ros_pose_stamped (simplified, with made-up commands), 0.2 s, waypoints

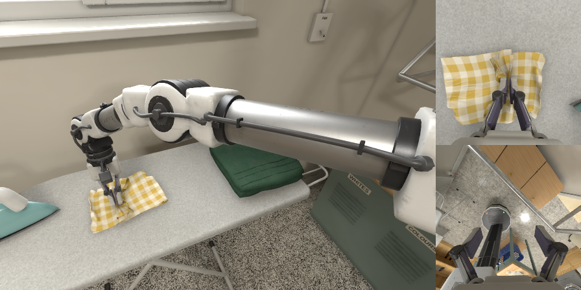R 564 -247 1330, 0 0 -100, 0 -100 0, 96. L 157 841 909, -21 -22 -95, -73 68 0, 4. Camera -124 451 1461, 72 24 -64, 35 -94 4
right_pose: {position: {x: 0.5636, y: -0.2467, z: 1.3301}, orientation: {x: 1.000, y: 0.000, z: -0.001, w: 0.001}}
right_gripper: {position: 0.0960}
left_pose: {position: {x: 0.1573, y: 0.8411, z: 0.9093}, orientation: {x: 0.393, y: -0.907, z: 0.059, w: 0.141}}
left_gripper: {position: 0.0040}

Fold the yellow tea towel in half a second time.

right_pose: {position: {x: 0.5636, y: -0.2469, z: 1.3300}, orientation: {x: 1.000, y: 0.000, z: -0.001, w: 0.001}}
left_pose: {position: {x: 0.1573, y: 0.8412, z: 0.9093}, orientation: {x: 0.393, y: -0.907, z: 0.059, w: 0.141}}
left_gripper: {position: 0.0292}
